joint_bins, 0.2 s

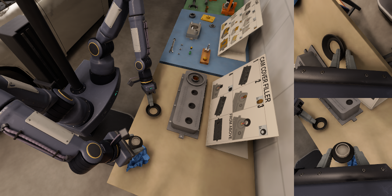R joints 24 7 4 118 32 44 78, 421 -232 147, 37 55 -75, 83 -55 1, 55. L joints -9 33 4 130 -3 -3 49, 403 41 21, 33 -43 -84, -51 67 -54, 14. Torso joints 501. Base. Camera 524 -397 739, -17 53 -83, 95 31 0

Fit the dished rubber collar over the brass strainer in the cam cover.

128 128 128 128 128 128 128 106 128 128 128 128 128 128 128 0 128 128 128 128
